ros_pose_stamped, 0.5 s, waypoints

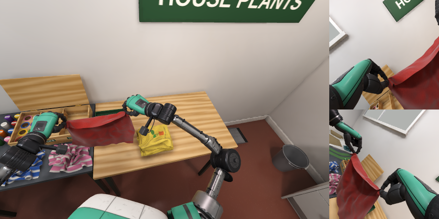R 529 -76 427, 38 34 -86, 63 59 51, 0, tips 16 40 122, 17 54 123, 7 45 63, -10 43 56, -22 41 51. L 533 188 412, 56 -11 -82, -81 16 -57, 0, tips 16 -41 123, 17 -55 124, 7 -45 63, -11 -43 56, -22 -42 51. Base. Camera 86 -74 971, 60 -24 -76, -26 -96 10
right_pose: {position: {x: 0.5295, y: -0.0755, z: 0.4270}, orientation: {x: 0.386, y: 0.883, z: 0.241, w: 0.112}}
right_gripper: {position: 0.0000}
right_thumb: {thumb_x: 0.0158, thumb_y: 0.0401, thumb_z: 0.1222}
right_index: {index_x: 0.0166, index_y: 0.0541, index_z: 0.1234}
right_middle: {middle_x: 0.0067, middle_y: 0.0451, middle_z: 0.0626}
right_ring: {ring_x: -0.0099, ring_y: 0.0432, ring_z: 0.0557}
right_little: {little_x: -0.0216, little_y: 0.0415, little_z: 0.0512}
left_pose: {position: {x: 0.5328, y: 0.1878, z: 0.4121}, orientation: {x: -0.607, y: 0.737, z: -0.230, w: 0.188}}
left_gripper: {position: 0.0000}
left_thumb: {thumb_x: 0.0161, thumb_y: -0.0412, thumb_z: 0.1229}
left_index: {index_x: 0.0168, index_y: -0.0547, index_z: 0.1242}
left_middle: {middle_x: 0.0066, middle_y: -0.0449, middle_z: 0.0626}
left_ring: {ring_x: -0.0105, ring_y: -0.0431, ring_z: 0.0557}
left_little: {little_x: -0.0221, little_y: -0.0417, little_z: 0.0508}
base: {forward: 0.0000, left: 0.0000, turn_left: 0.000}

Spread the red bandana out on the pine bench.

right_pose: {position: {x: 0.5353, y: -0.0771, z: 0.4570}, orientation: {x: 0.400, y: 0.862, z: 0.283, w: 0.132}}
right_thumb: {thumb_x: 0.0159, thumb_y: 0.0481, thumb_z: 0.1193}
right_index: {index_x: 0.0177, index_y: 0.0463, index_z: 0.1204}
right_middle: {middle_x: 0.0066, middle_y: 0.0443, middle_z: 0.0631}
right_ring: {ring_x: -0.0100, ring_y: 0.0435, ring_z: 0.0554}
right_little: {little_x: -0.0209, little_y: 0.0406, little_z: 0.0519}
left_pose: {position: {x: 0.5383, y: 0.1925, z: 0.4381}, orientation: {x: -0.593, y: 0.728, z: -0.265, w: 0.217}}
left_thumb: {thumb_x: 0.0168, thumb_y: -0.0502, thumb_z: 0.1198}
left_index: {index_x: 0.0184, index_y: -0.0444, index_z: 0.1200}
left_middle: {middle_x: 0.0065, middle_y: -0.0447, middle_z: 0.0633}
left_ring: {ring_x: -0.0107, ring_y: -0.0434, ring_z: 0.0555}
left_little: {little_x: -0.0216, little_y: -0.0417, little_z: 0.0507}
base: {forward: 0.0000, left: 0.0001, turn_left: 0.000}
